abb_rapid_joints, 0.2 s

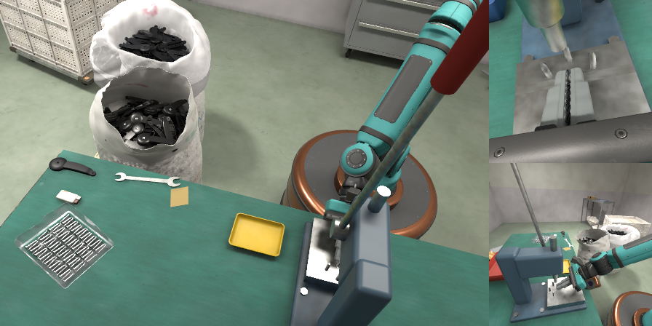R joints 24 -8 137 103 21 62, 633 -171 80, 84 0 -54, 0 -100 0, 3. Camera 1132 -366 846, -68 -8 -73, -23 97 11
MoveAbsJ [24.0,-7.5,137.1,103.2,20.5,62.3], vmax, fine, tool0;
g_MoveTo 3.3;

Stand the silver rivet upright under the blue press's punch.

MoveAbsJ [23.8,-7.2,136.9,103.4,20.4,62.1], vmax, fine, tool0;
g_MoveTo 0.0;
